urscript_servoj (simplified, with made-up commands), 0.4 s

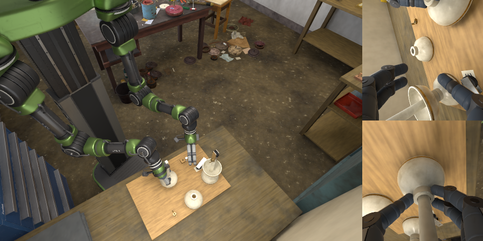R joints -32 4 102 -27 -75 -110, 507 21 897, 11 28 -96, -86 51 5, 24, tips 0 -21 145, 12 20 146, -12 20 146. L joints 2 0 108 8 -96 -49, 563 145 941, 58 -56 -59, -35 48 -81, 46, tips 0 32 145, 12 -31 146, -12 -31 146. Torso joints 690. Base. Camera 826 -237 1890, -40 45 -80, 76 65 -1
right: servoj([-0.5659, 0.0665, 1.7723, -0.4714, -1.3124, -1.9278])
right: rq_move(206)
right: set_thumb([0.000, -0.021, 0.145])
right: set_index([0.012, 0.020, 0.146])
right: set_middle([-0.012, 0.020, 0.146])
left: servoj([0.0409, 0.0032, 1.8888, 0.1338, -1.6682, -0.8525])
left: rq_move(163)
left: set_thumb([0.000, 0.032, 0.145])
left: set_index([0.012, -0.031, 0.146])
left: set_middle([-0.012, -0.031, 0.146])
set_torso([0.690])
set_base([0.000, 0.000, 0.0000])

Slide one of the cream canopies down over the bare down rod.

right: servoj([-0.5660, 0.0587, 1.7171, -0.4804, -1.2543, -1.8959])
right: rq_move(236)
right: set_thumb([0.000, -0.010, 0.141])
right: set_index([0.012, 0.013, 0.143])
right: set_middle([-0.012, 0.010, 0.143])
left: servoj([-0.1014, 0.0879, 1.8169, -0.0374, -1.5320, -1.3053])
left: rq_move(154)
left: set_thumb([0.000, 0.035, 0.145])
left: set_index([0.012, -0.033, 0.147])
left: set_middle([-0.012, -0.033, 0.147])
set_base([0.000, 0.000, 0.0001])
